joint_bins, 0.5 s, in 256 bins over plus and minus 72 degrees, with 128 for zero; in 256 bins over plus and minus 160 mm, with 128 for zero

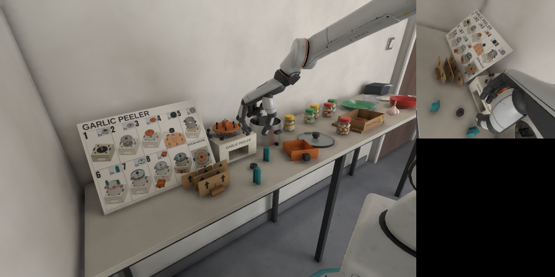R joints 16 -8 122 22 45 -70, 546 -42 154, 1 0 -100, 94 34 1, 38, tips 21 37 176, 34 96 178, 9 96 178, -14 57 94, -30 55 84. Torso joints 401. Base. Camera 172 574 463, 65 -63 -42, -72 -69 -8

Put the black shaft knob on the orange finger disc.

126 130 135 138 117 124 70 128 128 128 128 128 128 128 128 128 128 128 128 128 128 128 128 128 128 128
